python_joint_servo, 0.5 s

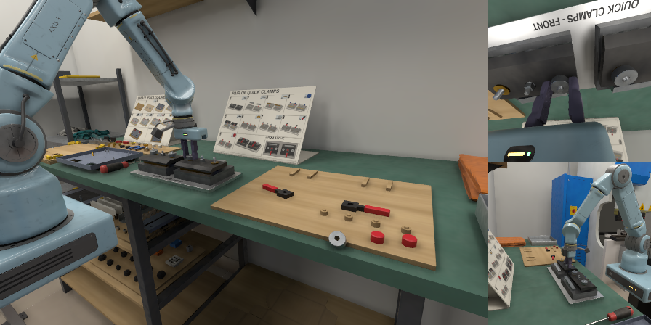R joints -12 31 -21 122 13 35 -36, 484 -28 78, 1 1 -100, -4 100 1, 26. Torso joints 538. Base. Camera -61 -630 267, 79 55 -28, 56 -83 -6
arm.servo_j([-0.211, 0.538, -0.359, 2.123, 0.220, 0.619, -0.626])
arm.gripper.move(0.026)
torso.move(0.538)
base.move(0.000, 0.000, 0.000)

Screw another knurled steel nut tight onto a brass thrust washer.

arm.servo_j([-0.320, 0.578, -0.511, 2.097, 0.347, 0.681, -0.220])
arm.gripper.move(0.015)
